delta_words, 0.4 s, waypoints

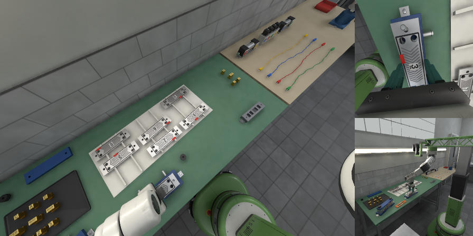R -83 575 -89, 0 100 0, -62 0 79, 53. Base. Head -37 66. Camera 1490, 0 91 41, 100 0 0

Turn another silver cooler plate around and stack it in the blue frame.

R down 26 tipaway 0 open 13 B500500500
